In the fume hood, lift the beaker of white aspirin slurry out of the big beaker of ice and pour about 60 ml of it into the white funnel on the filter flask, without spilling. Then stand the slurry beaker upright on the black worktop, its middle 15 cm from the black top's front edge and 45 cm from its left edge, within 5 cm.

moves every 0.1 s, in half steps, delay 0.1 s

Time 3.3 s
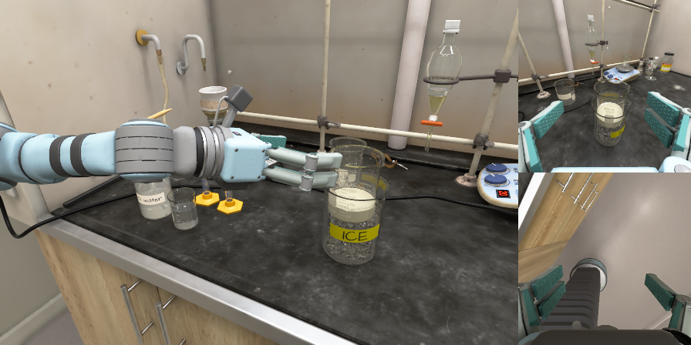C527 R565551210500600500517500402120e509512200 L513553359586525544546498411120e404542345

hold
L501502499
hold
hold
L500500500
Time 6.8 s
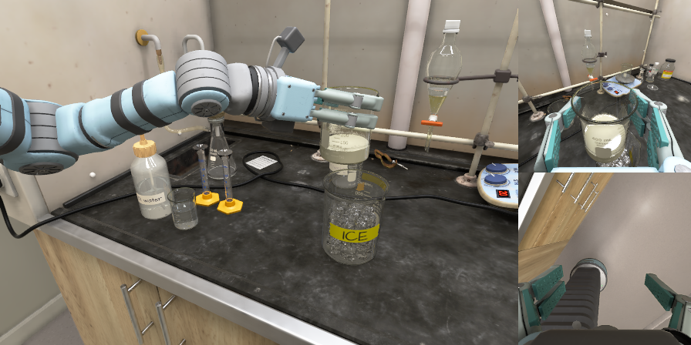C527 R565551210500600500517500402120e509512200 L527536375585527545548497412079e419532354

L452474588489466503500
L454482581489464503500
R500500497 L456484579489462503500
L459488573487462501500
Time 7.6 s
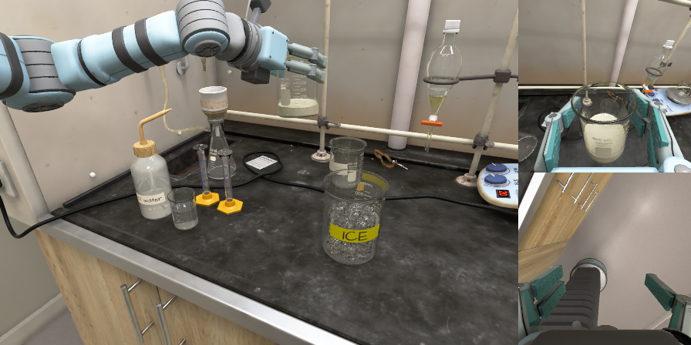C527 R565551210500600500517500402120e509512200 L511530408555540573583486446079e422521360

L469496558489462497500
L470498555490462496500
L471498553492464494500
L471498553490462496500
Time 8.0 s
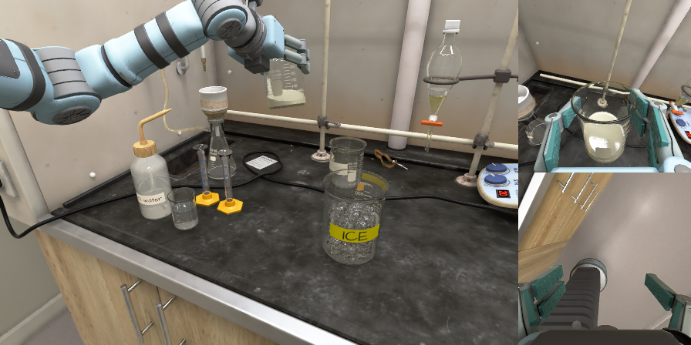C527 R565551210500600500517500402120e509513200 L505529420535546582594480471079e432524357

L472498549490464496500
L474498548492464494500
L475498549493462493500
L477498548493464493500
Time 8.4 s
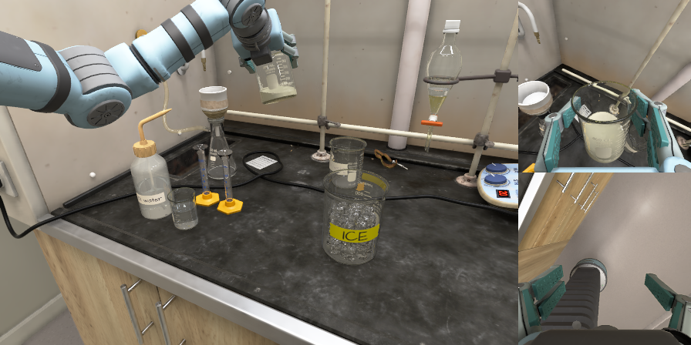C527 R565551210500600500518500402120e509513200 L499529432515551584597476497079e445523355

L478498541494466491500
L483498531496474493500
L488498522497480494500
L491498517499486496500
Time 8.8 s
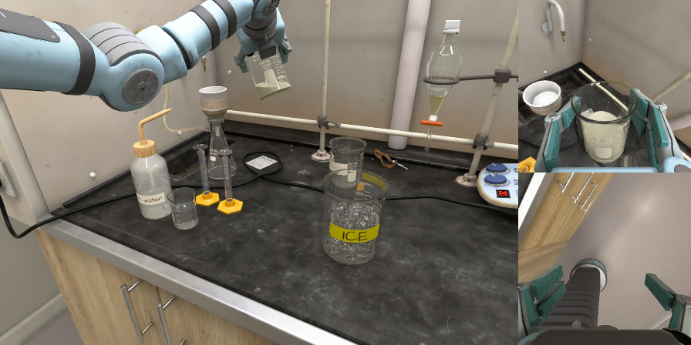C527 R565551210500600500518500402120e509513200 L496529440499555584594471520079e455515353

L491498514499488499500
L493498510499490499500
L497498506499494499500
hold
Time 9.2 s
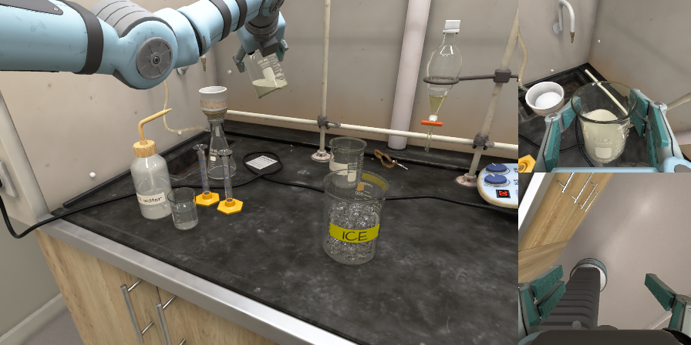C527 R565551210500600500517500402120e509512200 L494529444493556582591470528079e459510352

L500498500
hold
hold
hold
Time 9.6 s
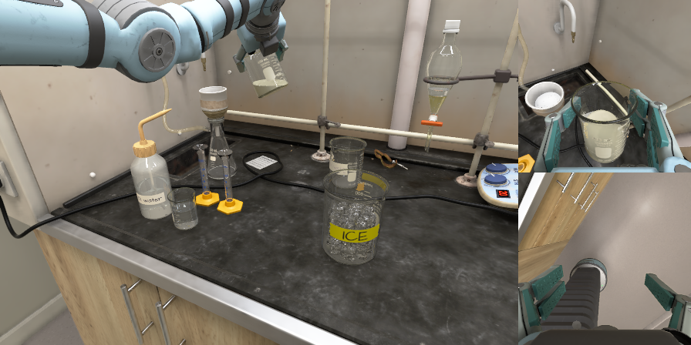C527 R565551210500600500517500402120e509512200 L494529444493556582591470528079e459509352

hold
L500496497
L499496496
hold
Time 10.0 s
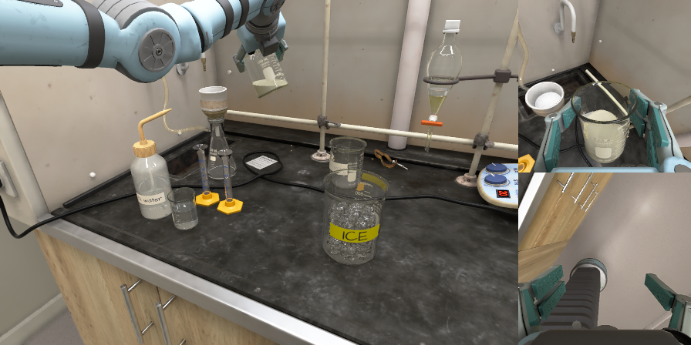C527 R565551210500600500517500402120e509512200 L494529444493556582591470528079e459509352

L499496499501498499500
hold
hold
L489500494496500496500
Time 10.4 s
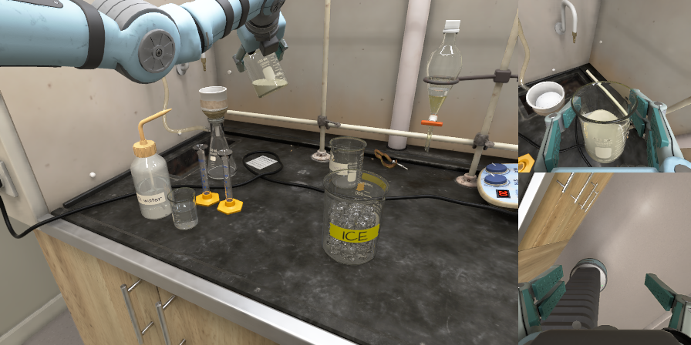C527 R565551210500600500517500402120e509512200 L494529444492556582591470529079e459509352

L477502491493500490500
L465506492489500486500
L456508492486500480500
L453510492482500476500
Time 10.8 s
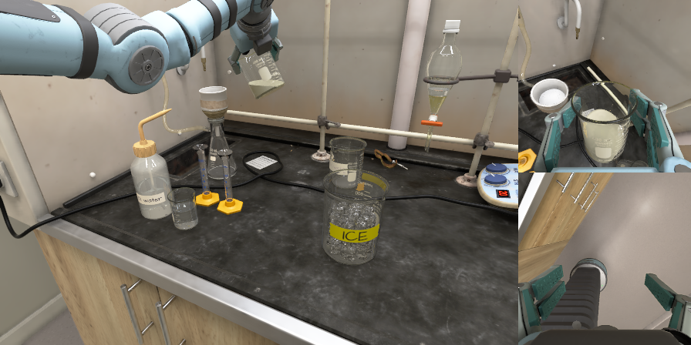C527 R565551210500600500517500402120e509512200 L489530443497561579588464531079e449514356

L453512492479500473500
L455512494478500471500
L458512494478500471500
L465512495478500471500
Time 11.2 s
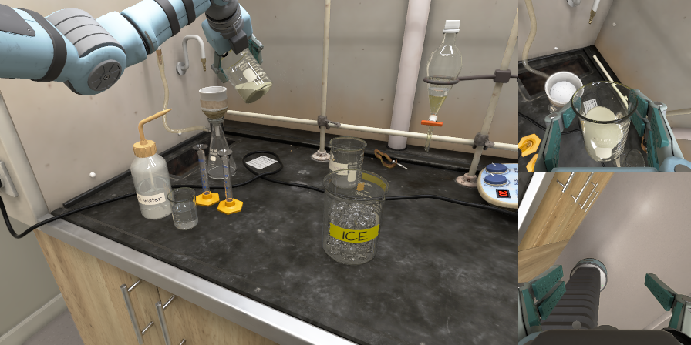C527 R565551210500600500517500402120e509512200 L480533442511571570580452536079e432512362

L473510495481500474500
L483502497482500476500
L490496498485498479500
L494494500486498483500
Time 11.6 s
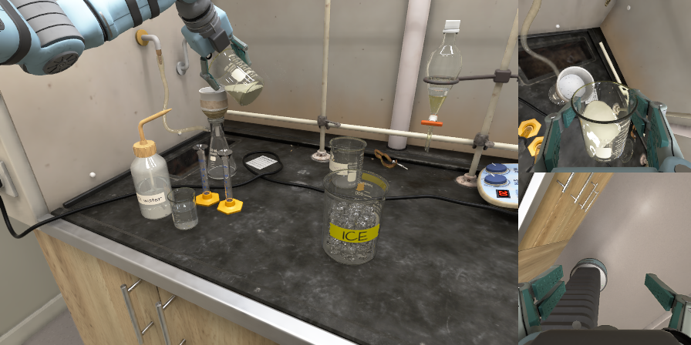C527 R565551210500600500517500402120e509512200 L476535442524576560571444543079e422506364

L497496500489500486500
L497496500492500486500
L496494501493500487500
L494494500492500489500
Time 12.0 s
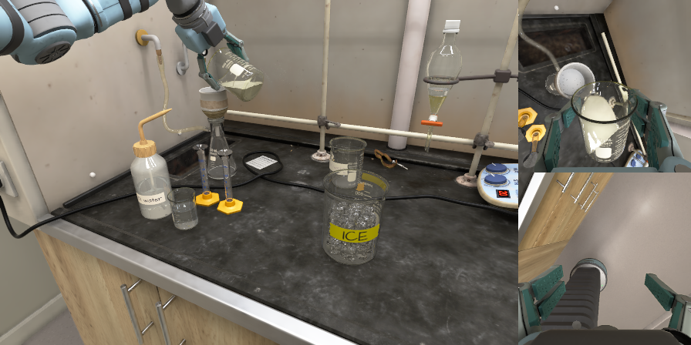C527 R565551210500600500517500402120e509512200 L475534442532578554565440548079e420503365

L496494501492500489500
L497496500493500490500
L497496500493500490500
L497494500493498490500
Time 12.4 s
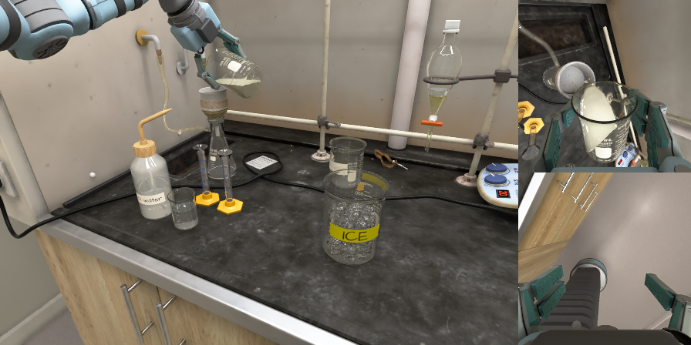C527 R565551210500600500518500402120e509512200 L474534443538578549560438551079e421502365

L497496500493500490500
L496496499494500491500
L496496499494500491500
L497496500494500491500
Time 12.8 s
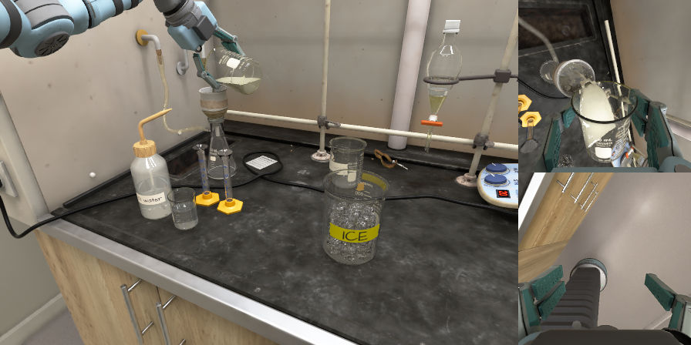C527 R565551210500600500517500402120e509512200 L474533443543578546556437554079e421502365

L497498500496500493500
L497498500497498494500
L497496500496500496500
L499496499496500496500
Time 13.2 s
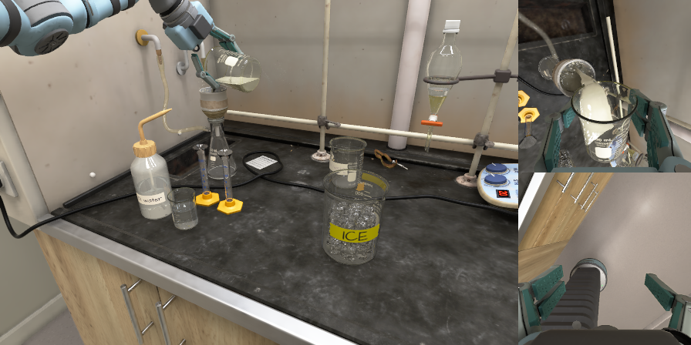C527 R565551210500600500517500402120e509512200 L473533443547577543553436556079e422501365

hold
L499498499500500497500
hold
L499496499499500499500
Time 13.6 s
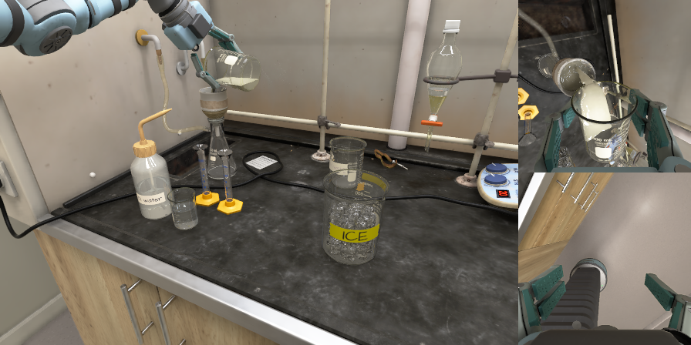C527 R565551210500600500517500402120e509512200 L473533443549577542551436557079e422501365

hold
L500498500
hold
L499498499500500497500
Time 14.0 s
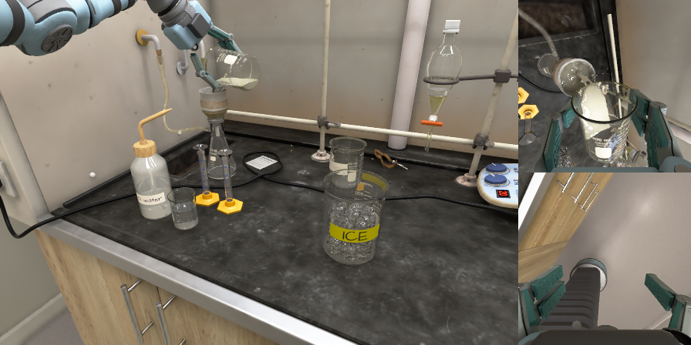C527 R565551210500600500517500402120e509512200 L473533443549577542551436558078e423501365

hold
L500498497503500503500
L501498496507500510500
L506500494511500517500
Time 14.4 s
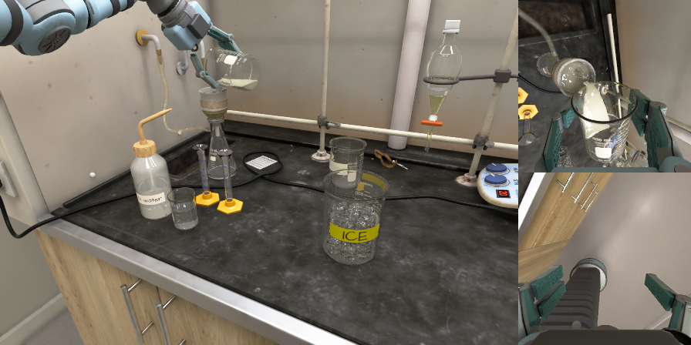C527 R565551210500600500517500402120e509512200 L473533443548577542551436557078e422501365

L507500493515502521500
L509502492517502526500
L507504493518500527500
L507504493519500526500
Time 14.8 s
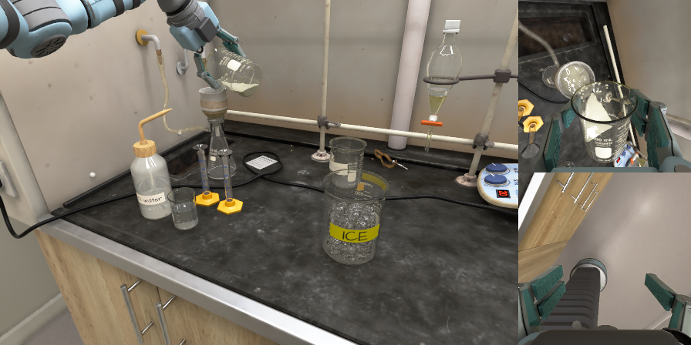C527 R565551210500600500517500402120e509512200 L475534442534578552563440549078e421504365

L506502494519500526500
L510498496518502527500
L517490497519500529500
L528486500521500527500
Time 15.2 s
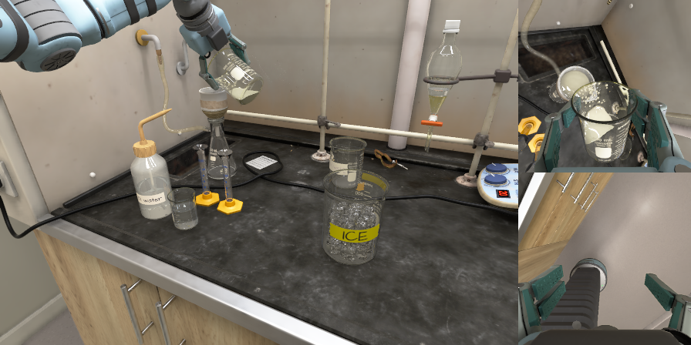C527 R565551210500600500518500402120e509512200 L476534441519575563575447541078e427509363

L535484502521500527500
L541484502521500527500
L545484503521500527500
L547484505521500527500
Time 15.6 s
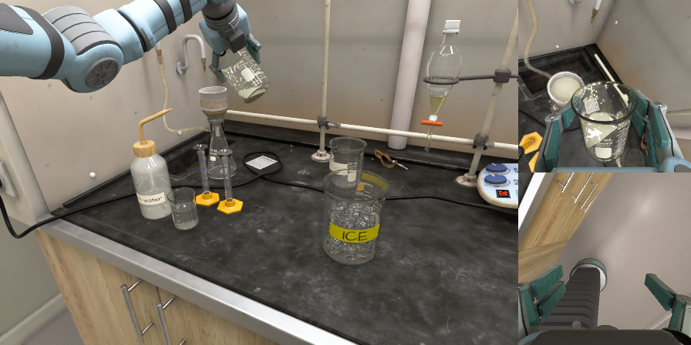C527 R565551210500600500517500402120e509513200 L484531442504567574584458534078e444514358

L545486503518500524500
L538488502515500519500
L528490500511502514500
hold
